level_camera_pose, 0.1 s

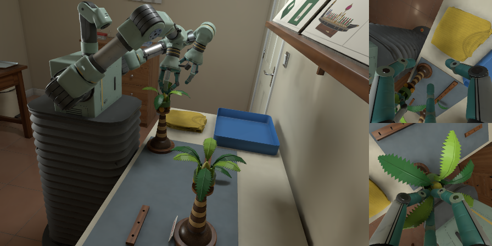R -44 373 1078, -10 93 -36, -91 -23 -34, 2, tips 0 -9 145, 8 5 146, -8 4 146. L 36 359 1261, -33 94 -3, 63 25 73, 70, tips 0 43 146, 37 -21 147, -37 -21 146. Base. Camera 648, 4 43 90, 100 -10 0
R489593519490593464409477466002t500500500i500500500m500500500 L509590565467594497563525573070t500500500i500500500m500500500 B500500500

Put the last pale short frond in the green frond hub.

R489593519490593464409477466005t500497501i502501501m498502501 Lm499500500
